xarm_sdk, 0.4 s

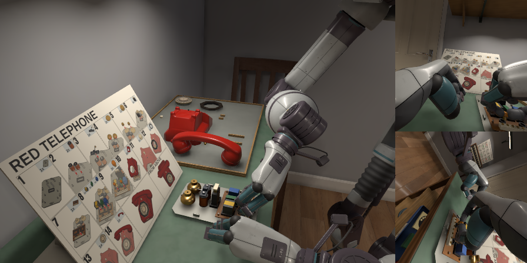R 641 52 35, 48 -29 -83, 66 74 12, 0, tips 24 43 133, 28 69 135, 9 56 79. L 728 122 56, 25 -82 -52, -81 11 -57, 0, tips 29 -54 100, 26 -59 153, 8 -54 93. Base. Camera 924 523 503, -31 -84 -44, -94 34 1
right.set_servo_cartesian([641.4, 51.7, 34.9, 171.8, 33.2, 133.5])
right.set_gripper_position(0)
right.move_thumb(24.4, 43.0, 132.9)
right.move_index(27.5, 69.3, 134.9)
right.move_middle(8.6, 56.0, 78.9)
left.set_servo_cartesian([728.1, 121.9, 55.8, -132.4, -39.5, -132.9])
left.set_gripper_position(0)
left.move_thumb(29.5, -53.5, 100.2)
left.move_index(26.1, -59.0, 153.3)
left.move_middle(8.4, -54.0, 93.3)
base.move(0.0, 0.0, 0.0)

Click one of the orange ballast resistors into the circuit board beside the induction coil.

right.set_servo_cartesian([645.9, 48.1, 31.0, 174.5, 34.4, 135.9])
right.move_thumb(24.8, 47.2, 131.0)
right.move_index(28.1, 66.0, 133.2)
right.move_middle(8.6, 56.1, 78.9)
left.move_thumb(29.6, -55.1, 100.1)
left.move_index(25.5, -59.8, 153.6)
left.move_middle(8.3, -54.0, 93.2)
base.move(0.2, 0.0, 0.0)
